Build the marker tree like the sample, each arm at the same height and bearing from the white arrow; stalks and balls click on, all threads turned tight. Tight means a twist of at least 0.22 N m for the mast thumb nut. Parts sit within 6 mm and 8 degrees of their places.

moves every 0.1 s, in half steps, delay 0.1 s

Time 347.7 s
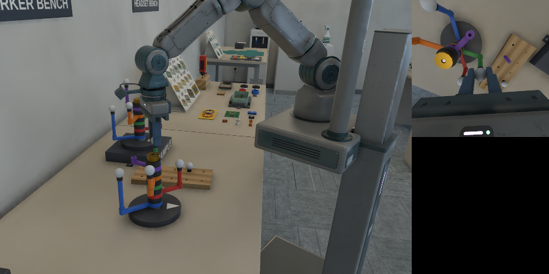C522 R464592470500600500455500589037e528490514

hold
hold
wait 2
R501484502
R501468504
R500452513498502501500
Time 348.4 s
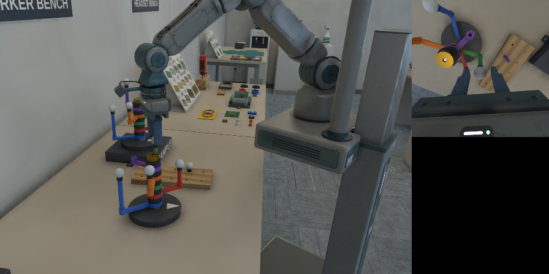C522 R464588471500600500455500589040e529489514

R496448528498506501496
R492466557500510500500
R488492579500514500493
R486522586500516500500
R487546581499516498500
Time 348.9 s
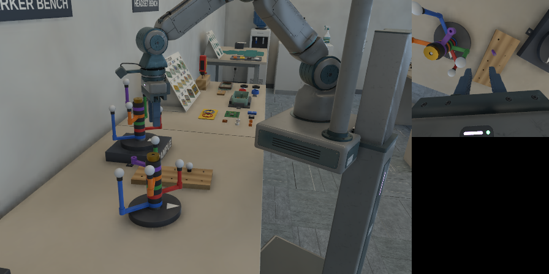C522 R462583487500600500464500593033e531484523

R491566555499512498500
R495578531502506499500
R500584513
R501586504
R501582502
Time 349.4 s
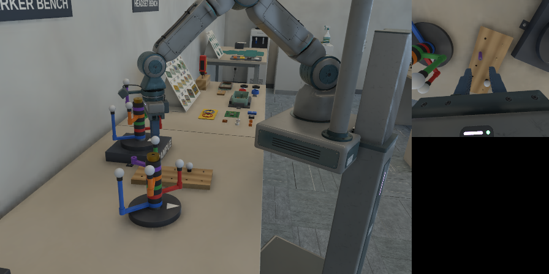C522 R460604495501600500469500595033e523492524

R500572500
R502552499
R502532499
R500514500
R500504500
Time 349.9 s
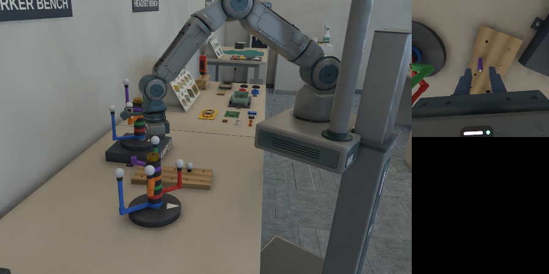C522 R460617495501600500469500595033e519499522

R500500500
hold
R500500500
R500508500
R500516500
R501528502
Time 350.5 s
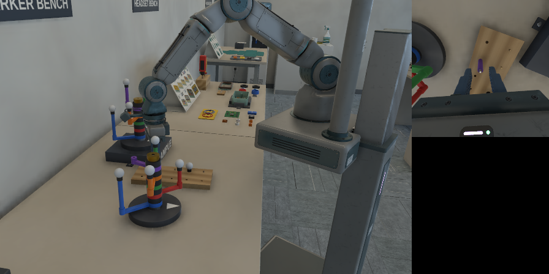C522 R460619495500600500469500595033e518500522

R501538502
R501534502
R500522500
R500510500
hold
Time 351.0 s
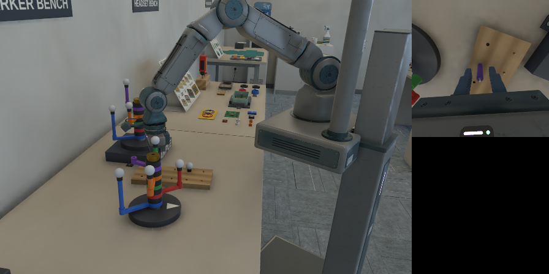C522 R460626495501600500469500595033e516504521

hold
R501500502500502500467
hold
hold
hold
hold
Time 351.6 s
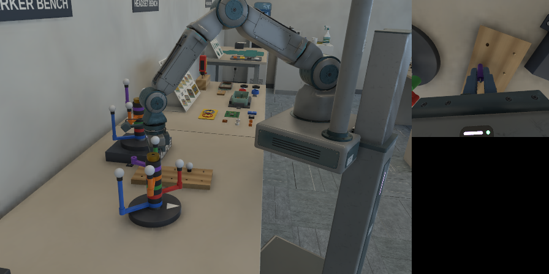C522 R460626495501600500470500595010e516504521

hold
R500494500
R500490500
R500482500
R502476499
R502464499
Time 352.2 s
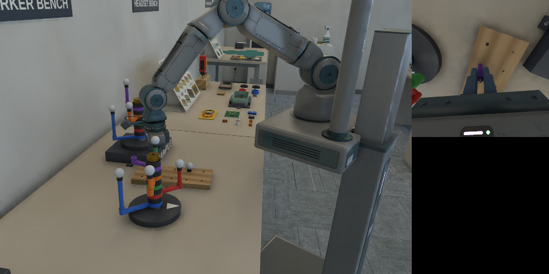C522 R460622495500600500470500595010e517502521

R500452500
R500432500
R499416498
R497406488
R494406475
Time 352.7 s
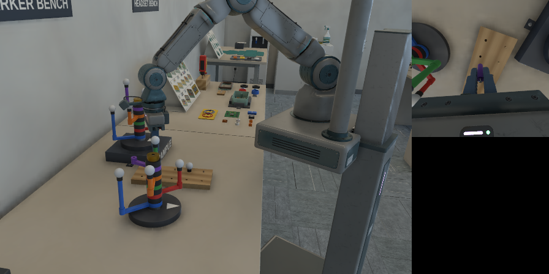C522 R460603494500600500470500595010e524492523

R487418450500502500500
R480434427500504500500
R475448407500506500500
R472458398500506500500
R473470404500506500500
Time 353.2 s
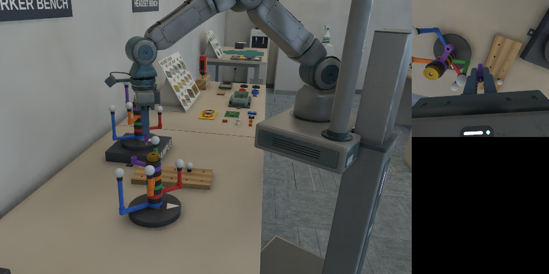C522 R455585474501600500474500597010e525493513

R477482417500506500500
R483496442
R490508465499502502500
R496512487
R499510496
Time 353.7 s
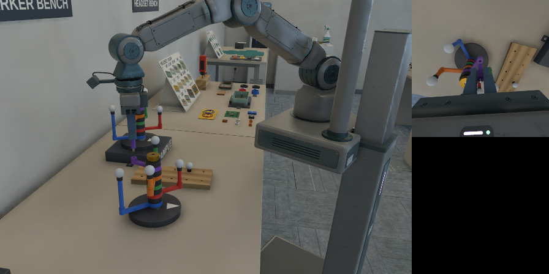C522 R451584460500600500477500597010e523502505

hold
R501502502
hold
hold
R501504502
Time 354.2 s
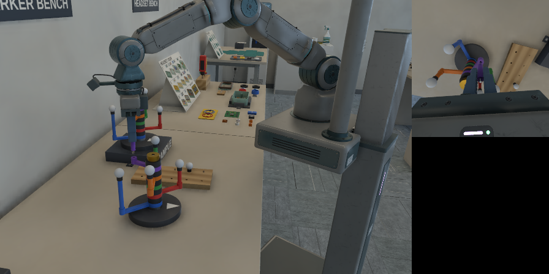C522 R451585460500600500477500597010e522502505

R501510502
R501516502
R501518502
R502516501
R502510501
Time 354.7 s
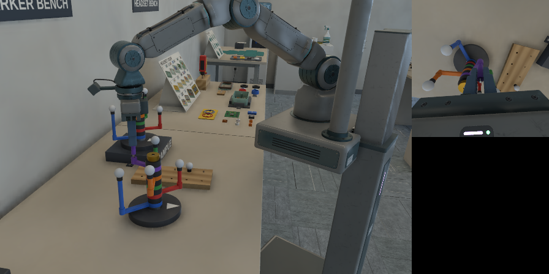C522 R451589460500600500477500597010e522503505

R500506500
hold
hold
hold
R500508500
R501518502
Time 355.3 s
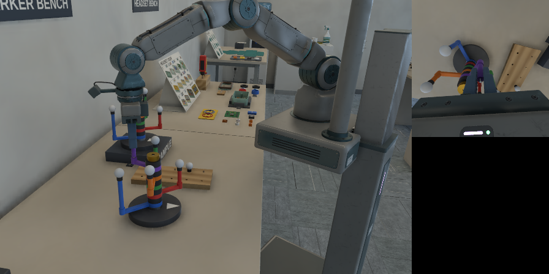C522 R451590460500600500477500597010e521504504

R501522502
R501526502
R501528502
hold
hold
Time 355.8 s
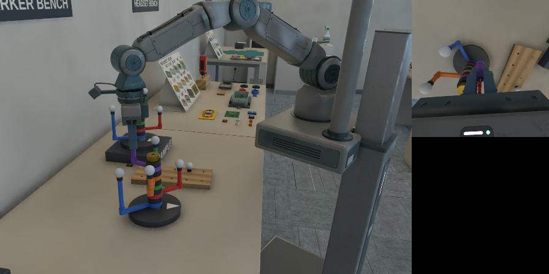C522 R451591460499600499477500597010e521504504

R501518502
R501508502
R502502501
R502496501
R502494501
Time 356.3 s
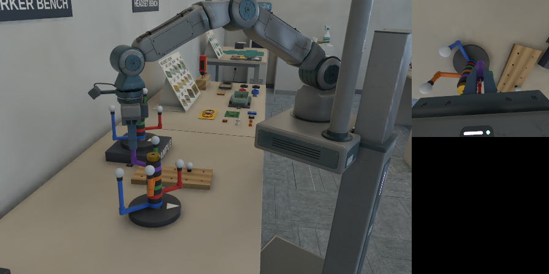C522 R451591460500600500477500597010e522504505

hold
hold
R502498501
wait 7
R501498502500500500519
hold
R500500500
